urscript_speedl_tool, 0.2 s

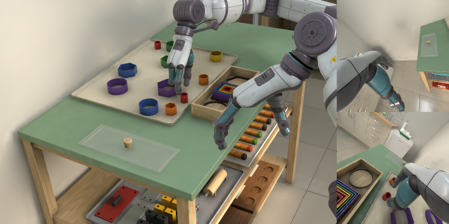R 0 773 1351, 0 100 0, -46 0 -89, 23, tips 22 28 153, 22 88 154, 9 55 93. L 147 586 799, 0 100 0, 99 0 13, 119, tips 22 14 152, 30 -130 154, 6 -130 154. Base. Camera 843, -3 54 84, 100 6 0

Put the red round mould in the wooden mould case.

speedl(in_tool([0.007, -0.009, 0.064, 0.00, 0.00, 0.00]), a=5) # right
rq_move(205) # right
set_thumb([0.000, 0.000, 0.000]) # right
set_index([0.000, 0.000, 0.000]) # right
set_middle([0.000, 0.000, 0.000]) # right
speedl(in_tool([0.000, 0.000, 0.000, 0.00, 0.00, 0.00]), a=5) # left
rq_move(0) # left
set_thumb([0.000, 0.000, 0.000]) # left
set_index([0.000, 0.000, 0.000]) # left
set_middle([0.000, 0.000, 0.000]) # left
set_base([0.000, 0.000, 0.00])
